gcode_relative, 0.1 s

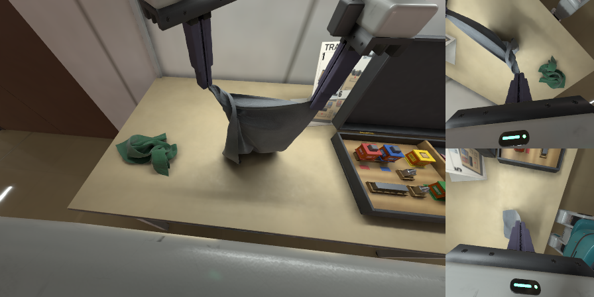R 430 -171 1065, 0 0 -100, -100 0 0, 2. L 438 76 1097, 17 1 -99, -71 69 -11, 2. Base. Head 6 54. Camera 142 7 1269, 58 6 -81, 10 -100 0

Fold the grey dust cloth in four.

T1 G91 G1 X-5.8 Y-0.4 Z-7.3 A0.0 B0.0 C0.0 S0.0
T2 G91 G1 X-7.0 Y-0.6 Z-6.4 A0.2 B-0.5 C-2.2 S0.0
